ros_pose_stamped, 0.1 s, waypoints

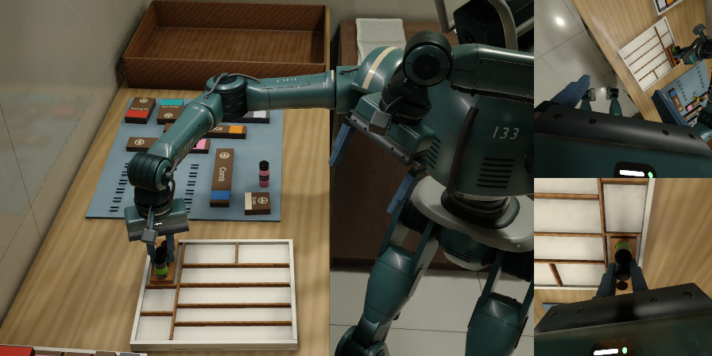R 524 -410 55, 0 0 -100, 79 -62 0, 23. L 419 -47 349, 24 -21 -95, -18 -97 17, 110. Base. Camera 1110 297 956, -62 -48 -62, -61 80 0
right_pose: {position: {x: 0.5241, y: -0.4102, z: 0.0548}, orientation: {x: -0.899, y: -0.438, z: 0.002, w: 0.000}}
right_gripper: {position: 0.0230}
left_pose: {position: {x: 0.4194, y: -0.0473, z: 0.3490}, orientation: {x: 0.983, y: -0.081, z: 0.131, w: 0.098}}
left_gripper: {position: 0.1100}
base: {forward: 0.0000, left: 0.0000, turn_left: 0.000}

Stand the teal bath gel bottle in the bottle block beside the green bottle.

right_pose: {position: {x: 0.5241, y: -0.4101, z: 0.0548}, orientation: {x: -0.899, y: -0.438, z: 0.003, w: 0.000}}
right_gripper: {position: 0.0300}
left_pose: {position: {x: 0.4195, y: -0.0473, z: 0.3492}, orientation: {x: 0.984, y: -0.080, z: 0.129, w: 0.096}}
base: {forward: 0.0004, left: 0.0003, turn_left: 0.000}
